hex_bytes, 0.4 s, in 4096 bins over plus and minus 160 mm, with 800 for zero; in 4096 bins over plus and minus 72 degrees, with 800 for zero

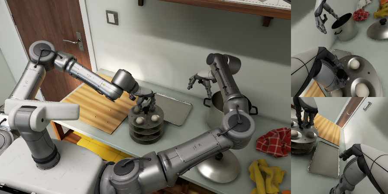R 275 721 899, 0 100 0, -68 0 73, 104, tips 9 -10 133, 25 113 135, 7 113 135, -11 44 71. L -3 772 833, -2 100 0, -88 -1 -47, 23, tips 15 -31 134, 26 -71 135, 7 -69 135, -11 -46 61. Base. Camera 1768, 0 64 77, 100 1 0

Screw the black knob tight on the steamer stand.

8027FB7FE8008008000008008008008008008008008008008008008007FD7F87FF8057FABF7EAA8008008008008008008008008008007EE7FE800800800
